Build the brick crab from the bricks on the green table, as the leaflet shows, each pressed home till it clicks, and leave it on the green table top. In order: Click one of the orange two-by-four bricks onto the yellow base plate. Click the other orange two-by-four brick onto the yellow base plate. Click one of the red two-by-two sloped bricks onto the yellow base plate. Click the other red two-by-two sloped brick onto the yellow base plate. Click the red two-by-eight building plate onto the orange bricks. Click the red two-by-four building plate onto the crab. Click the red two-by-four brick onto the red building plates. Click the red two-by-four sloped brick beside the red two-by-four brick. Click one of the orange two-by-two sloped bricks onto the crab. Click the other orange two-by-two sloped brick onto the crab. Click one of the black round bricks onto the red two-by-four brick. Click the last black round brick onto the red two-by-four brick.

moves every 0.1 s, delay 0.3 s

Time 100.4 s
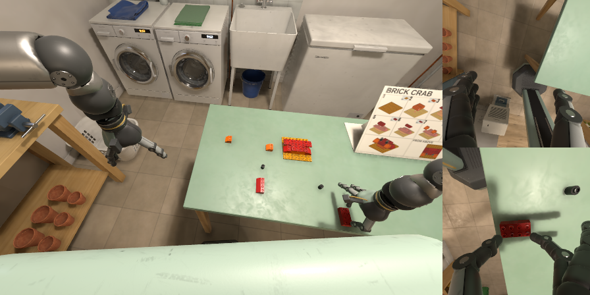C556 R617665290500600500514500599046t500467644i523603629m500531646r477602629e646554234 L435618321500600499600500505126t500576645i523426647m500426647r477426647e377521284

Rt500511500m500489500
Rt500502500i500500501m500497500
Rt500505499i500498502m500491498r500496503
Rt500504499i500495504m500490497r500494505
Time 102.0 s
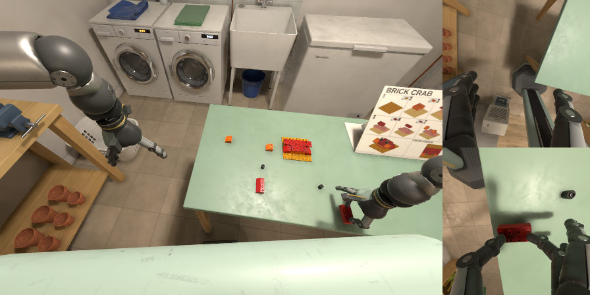C556 R616662293500600500509500600035t500472645i523585642m500525646r477583643e646553236 L435618321500600499600500505126t500576645i523426647m500426647r477426647e376521284

R481488555500471499500
R480491555500470500500t500508498i500497501m500488497e486495561
R480493555500471500500t500509498m500486496r500498501e482493559
R481494555501471500500e479494556
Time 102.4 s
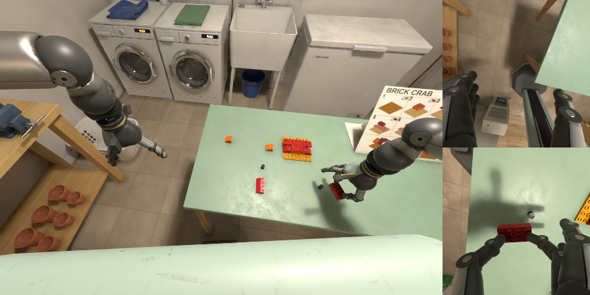C556 R610655313500600500472500596035t500472645i523579645m500525646r477580644e645553253 L435618320500600499600500505126t500576645i523426647m500426647r477426647e377521284

R481496555501470500500e474495552
R481497555500471500500
R481499555500471499500
R481501553501471500500
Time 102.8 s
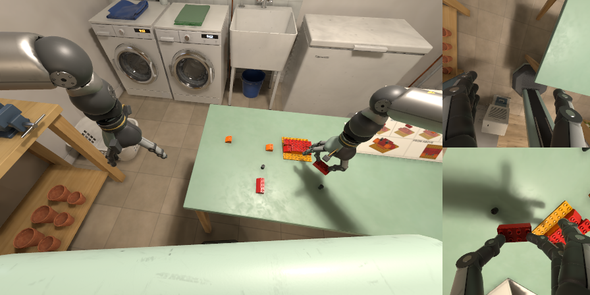C556 R601653338499600500433500574035t500472645i523577645m500525646r477578645e637551278 L435618320500600499600500505126t500576645i523426647m500426647r477426647e377521284

R483502547501472500500
R487504537501475500500
R491506526501480500500
R496507513501488500500
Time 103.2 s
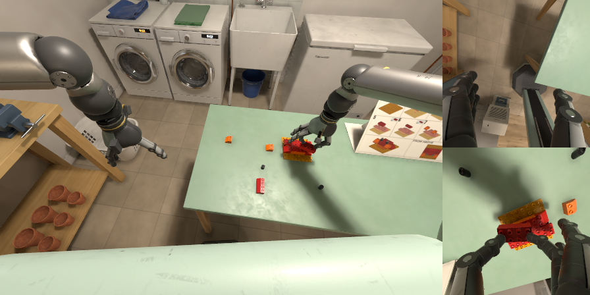C556 R594653361499600499408500539035t500472645i523577645m500525646r477577645e623550298 L435618320500600499600500505126t500576645i523426647m500426647r477426647e377521283

R499507503501493500500
R500504499
R500501499
hold
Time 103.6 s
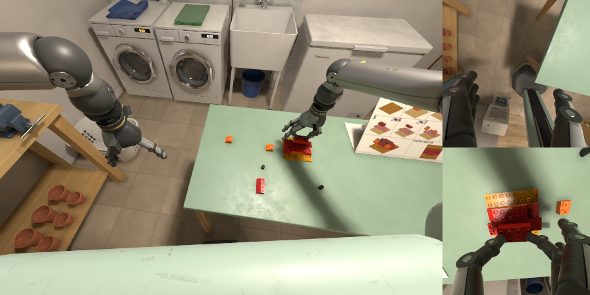C556 R590656371499600499401499515035t500472645i523577645m500525646r477577645e613551308 L435618320500600499600500505126t500576645i523426647m500426647r477426647e377521283

hold
hold
R500501498500499499500
R499503499
R499504499
